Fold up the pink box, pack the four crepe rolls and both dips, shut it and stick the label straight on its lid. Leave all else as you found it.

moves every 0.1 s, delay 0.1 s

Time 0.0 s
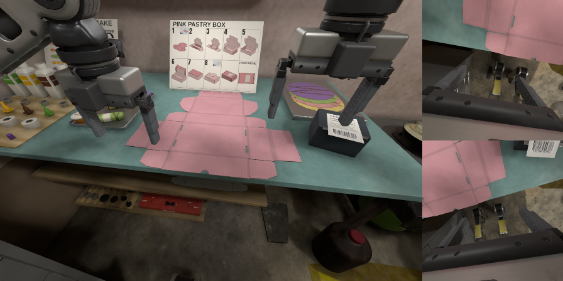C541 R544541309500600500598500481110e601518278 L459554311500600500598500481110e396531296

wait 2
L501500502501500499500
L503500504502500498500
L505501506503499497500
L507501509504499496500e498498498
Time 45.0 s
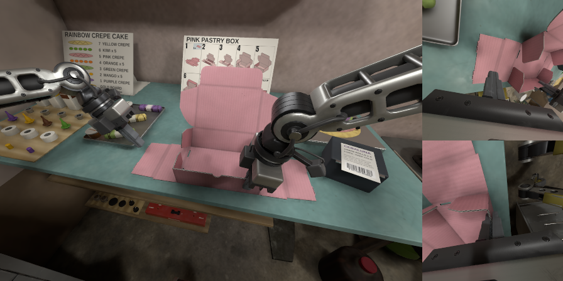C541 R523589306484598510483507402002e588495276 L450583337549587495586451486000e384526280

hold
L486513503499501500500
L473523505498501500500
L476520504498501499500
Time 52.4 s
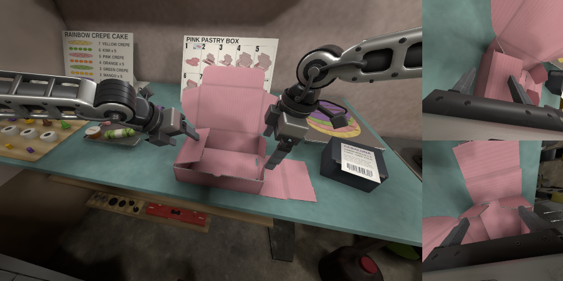C541 R539577325484598509480505402108e597499273 L483580338544580542590460483070e393520291

hold
R500506503501500500500
R500512505
R500512503501501500500
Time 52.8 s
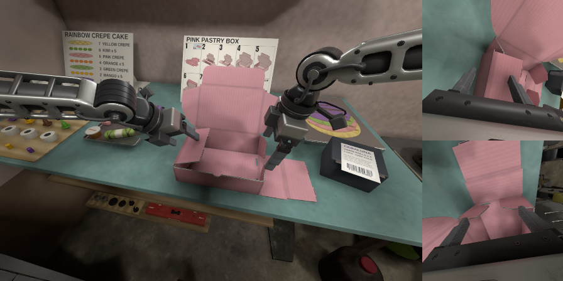C541 R539578326484598509480506402108e597499273 L483580338544580542590460483070e393520291

R500508500502501499500
R499507497
R497507494499500500485
R497508492496499501500
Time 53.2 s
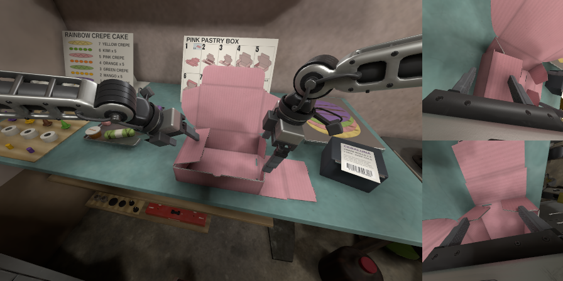C541 R539580326485598513479510403107e596499274 L483580338544580542590460483070e393520291

R497511491495499501473
R497512494494499501500
R496512495493499501488
R495513496494499500500
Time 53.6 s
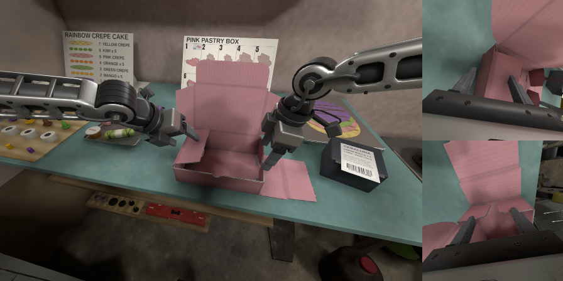C541 R537581323483598507480503402064e596501275 L483580338543580542590460483070e393520291

R494511499496500499495
R494511500
R495509500
R498509500499500500500
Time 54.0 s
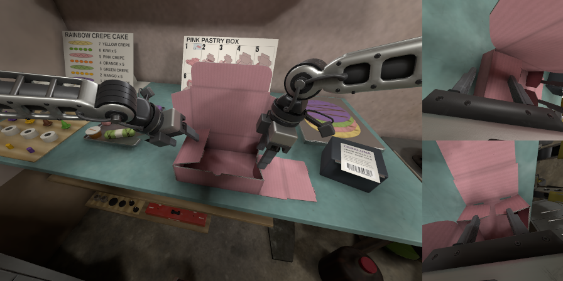C541 R535582323483598504480501402059e594502277 L483580339543580542590460483070e393520291

hold
hold
L502506503502500505500
L506511505505500508496
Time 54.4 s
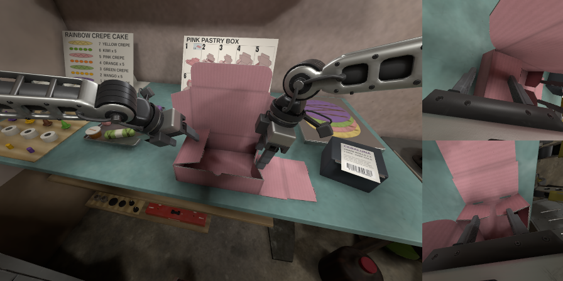C541 R534582324483598505480501402059e594502277 L483581339541580543591462483070e394520293

L508516505506500510500
L507519503506499512491
L504521501507499516500e531496523
L500521501507499519487e533494522
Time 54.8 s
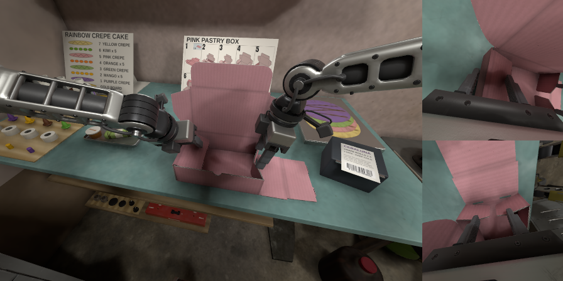C541 R534582324483598505480501402059e594502277 L486587340529582550596478480057e401520299

L496516502506499518500e531495518
L492510503504500515489
L491502503501500505500
L492498502499500496483
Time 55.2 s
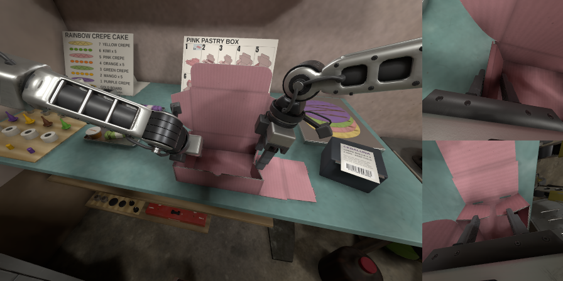C541 R534583323482598505480501402059e594502277 L484592340511582557598501480034e412518306

L495496502498500494500
L497497502499500495490
L498497502500499497491
L499498501500500500493
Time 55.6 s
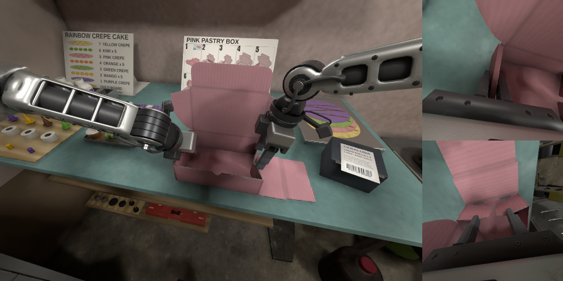C541 R534583324482598505480501402059e594502277 L483591340517581555598493480014e407519303

hold
L500499500500500500494
L500500500500500499494
hold
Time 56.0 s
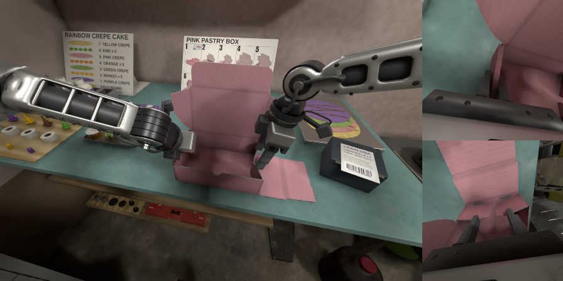C541 R534583323482598505480501402059e594502277 L482591340516582556598494480012e407519303

hold
hold
L501502500500500502500
L501504500501500505500
L501507500500501503500
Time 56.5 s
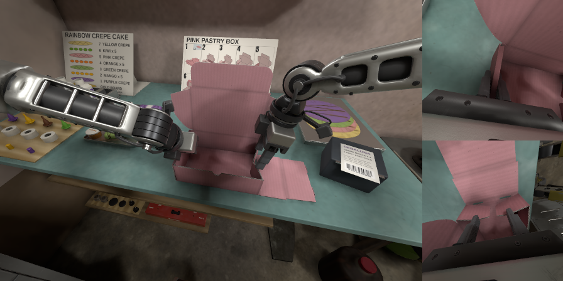C541 R534583324482598505480501402059e594502277 L482592341512582556598498481009e410518304

L501511500
L501517500
L501522499
L502526499498500500505
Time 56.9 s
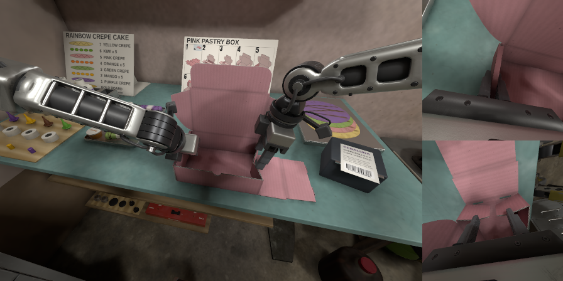C541 R534583324482598505480501402059e594502277 L482592341511581557598500480010e410519305

L501525499498500500508
L500522499498501499505
hold
hold
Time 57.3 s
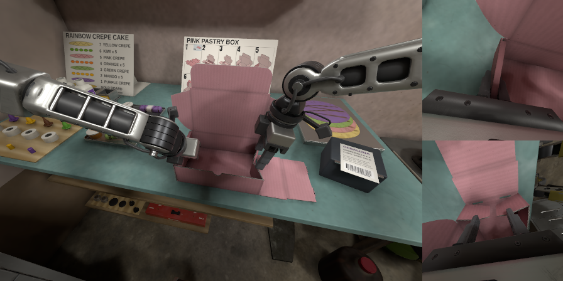C541 R534583324482598505480501402059e594502278 L482596341511582556598500480010e411521306

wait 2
R503500498501497500500 L501511500500500500500
R505493496504495500500 L501506500
R506488495506494500500 L501503500
R507485496507492501500 L501501500499500499500
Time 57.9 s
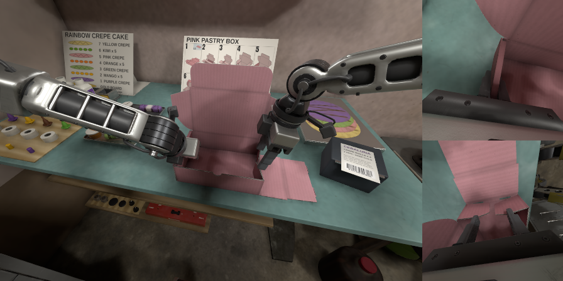C541 R535581322482598507484504401059e596501275 L482595340511582556598501480009e411520305

R511490496507485502500 L501500500
R514496496508479502495 L499500500500500500490
R511499496508476502500e519508486 L490500502
R506499496508475501489 L480500503e484498489
